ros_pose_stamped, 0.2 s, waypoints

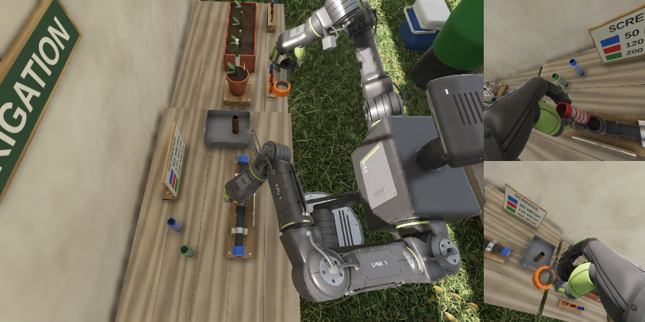R 358 -330 408, -1 0 -100, 98 -18 -1, 32, tips 16 21 124, 23 69 126, 7 68 126, -10 43 56, -22 42 51. L 509 19 213, 0 0 -100, -87 -49 0, 23, tips 15 -25 124, 24 -63 125, 6 -63 126, -10 -43 56, -22 -41 51. Base. Camera 504 276 983, -1 -44 -90, -100 1 1
right_pose: {position: {x: 0.3579, y: -0.3301, z: 0.4077}, orientation: {x: -0.767, y: -0.642, z: 0.003, w: 0.002}}
right_gripper: {position: 0.0321}
right_thumb: {thumb_x: 0.0161, thumb_y: 0.0213, thumb_z: 0.1245}
right_index: {index_x: 0.0233, index_y: 0.0686, index_z: 0.1256}
right_middle: {middle_x: 0.0067, middle_y: 0.0681, middle_z: 0.1258}
right_ring: {ring_x: -0.0101, ring_y: 0.0433, ring_z: 0.0558}
right_little: {little_x: -0.0220, little_y: 0.0421, little_z: 0.0511}
left_pose: {position: {x: 0.5094, y: 0.0185, z: 0.2126}, orientation: {x: -0.864, y: 0.503, z: -0.002, w: 0.002}}
left_gripper: {position: 0.0225}
left_thumb: {thumb_x: 0.0151, thumb_y: -0.0253, thumb_z: 0.1245}
left_index: {index_x: 0.0242, index_y: -0.0628, index_z: 0.1254}
left_middle: {middle_x: 0.0059, middle_y: -0.0629, middle_z: 0.1260}
left_ring: {ring_x: -0.0100, ring_y: -0.0429, ring_z: 0.0558}
left_little: {little_x: -0.0218, little_y: -0.0412, little_z: 0.0511}
base: {forward: 0.0000, left: 0.0000, turn_left: 0.000}

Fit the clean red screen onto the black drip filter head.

right_pose: {position: {x: 0.3578, y: -0.3302, z: 0.4079}, orientation: {x: -0.767, y: -0.642, z: 0.003, w: 0.003}}
right_gripper: {position: 0.0170}
right_thumb: {thumb_x: 0.0181, thumb_y: 0.0464, thumb_z: 0.1174}
right_index: {index_x: 0.0215, index_y: 0.0553, index_z: 0.1218}
right_middle: {middle_x: 0.0063, middle_y: 0.0561, middle_z: 0.1216}
right_ring: {ring_x: -0.0102, ring_y: 0.0436, ring_z: 0.0556}
right_little: {little_x: -0.0216, little_y: 0.0421, little_z: 0.0511}
left_pose: {position: {x: 0.4987, y: -0.0007, z: 0.2056}, orientation: {x: -0.864, y: 0.503, z: -0.002, w: 0.001}}
left_gripper: {position: 0.0077}
left_thumb: {thumb_x: 0.0161, thumb_y: -0.0409, thumb_z: 0.1205}
left_index: {index_x: 0.0230, index_y: -0.0560, index_z: 0.1234}
left_middle: {middle_x: 0.0057, middle_y: -0.0542, middle_z: 0.1228}
left_ring: {ring_x: -0.0101, ring_y: -0.0432, ring_z: 0.0557}
left_little: {little_x: -0.0214, little_y: -0.0412, little_z: 0.0511}
base: {forward: 0.0001, left: 0.0001, turn_left: 0.000}
